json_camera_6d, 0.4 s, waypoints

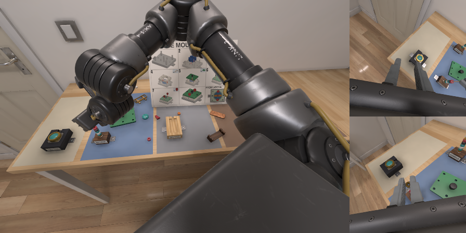R -298 0 453, -73 14 67, 42 -68 60, 11. L -485 39 278, -39 6 92, 82 -44 38, 30. Base. Head -35 48. Camera 490, 0 -66 -75
{"right": {"position": [-0.298, 0.000, 0.453], "rotation": [-0.534, -0.722, -0.440, 0.421, -0.679, 0.602], "gripper": 0.011}, "left": {"position": [-0.485, 0.039, 0.278], "rotation": [-0.424, -0.898, -0.119, 0.816, -0.436, 0.380], "gripper": 0.030}, "base": [0.000, 0.000, 0.000], "head": [-0.618, 0.844]}

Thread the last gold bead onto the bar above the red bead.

{"right": {"position": [-0.299, 0.001, 0.456], "rotation": [-0.534, -0.722, -0.440, 0.421, -0.678, 0.602], "gripper": 0.000}, "left": {"position": [-0.485, 0.039, 0.278], "rotation": [-0.424, -0.898, -0.119, 0.816, -0.436, 0.380], "gripper": 0.030}, "base": [0.000, 0.000, 0.000], "head": [-0.618, 0.844]}
